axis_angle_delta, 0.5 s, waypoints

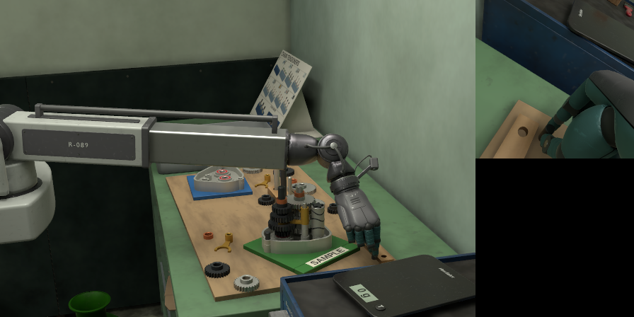R 837 -317 46, 20 3 -98, 0 -100 -4, 0, tips 15 41 121, 16 62 122, 6 35 81, -8 29 69, -17 30 60. Base. Camera 305 -1556 695, 18 93 -31, 98 -20 -4

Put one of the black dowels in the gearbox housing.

position: -1.7 4.7 8.8; rotation: -0.05 -0.16 -0.98 0.3; gripper: 0.0; thumb: 0.1 1.6 -0.7; index: 0.2 -1.5 -0.4; middle: 0.1 -0.1 -0.6; ring: 0.0 0.0 -0.6; little: 0.0 0.1 -0.2
base: 0.0 0.0 0.0
